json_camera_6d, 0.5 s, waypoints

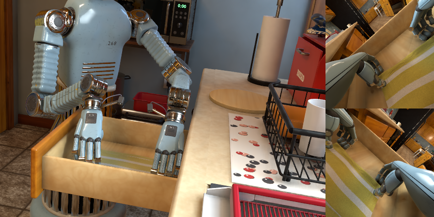R -213 164 1188, -5 88 48, 4 48 -87, 36, tips 16 63 127, 26 115 128, 7 115 127, -11 113 123, -28 118 107. L -7 198 1166, -9 87 48, 17 -46 87, 35, tips 17 -65 127, 25 -117 127, 6 -116 127, -11 -113 123, -28 -118 107. Camera 1302, 11 -94 -32
{"right": {"position": [-0.213, 0.164, 1.188], "rotation": [0.998, 0.027, 0.064, 0.043, 0.482, -0.875], "gripper": 0.036, "thumb": [0.016, 0.063, 0.127], "index": [0.026, 0.115, 0.128], "middle": [0.007, 0.115, 0.127], "ring": [-0.011, 0.113, 0.123], "little": [-0.028, 0.118, 0.107]}, "left": {"position": [-0.007, 0.198, 1.166], "rotation": [-0.982, -0.155, 0.110, 0.170, -0.460, 0.872], "gripper": 0.035, "thumb": [0.017, -0.065, 0.127], "index": [0.025, -0.117, 0.127], "middle": [0.006, -0.116, 0.127], "ring": [-0.011, -0.113, 0.123], "little": [-0.028, -0.118, 0.107]}}

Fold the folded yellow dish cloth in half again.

{"right": {"position": [-0.217, 0.170, 1.162], "rotation": [0.998, 0.027, 0.064, 0.043, 0.481, -0.875], "gripper": 0.040, "thumb": [0.016, 0.061, 0.127], "index": [0.025, 0.118, 0.128], "middle": [0.007, 0.118, 0.128], "ring": [-0.011, 0.118, 0.122], "little": [-0.028, 0.121, 0.106]}, "left": {"position": [-0.010, 0.204, 1.140], "rotation": [-0.982, -0.155, 0.109, 0.170, -0.460, 0.872], "gripper": 0.039, "thumb": [0.017, -0.061, 0.127], "index": [0.024, -0.118, 0.128], "middle": [0.006, -0.117, 0.127], "ring": [-0.011, -0.119, 0.123], "little": [-0.027, -0.120, 0.106]}}
